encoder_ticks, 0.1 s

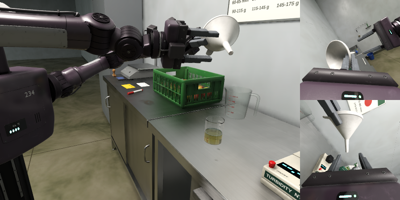R joints 141 1 -125 73 -19 -15 81, 705 142 1275, 89 46 -5, 19 -26 95, 55. L joints -51 117 64 82 4 31 76, 682 255 1287, 68 -73 9, -57 -60 -57, 6. Torso joints 599. Camera 747 -391 1307, -35 88 -33, 93 36 -1
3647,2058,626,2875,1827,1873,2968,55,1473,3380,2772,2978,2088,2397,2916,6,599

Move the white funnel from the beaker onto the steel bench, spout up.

3607,2074,632,2855,1905,1867,2865,50,1417,3382,2768,2985,2229,2359,2971,0,599
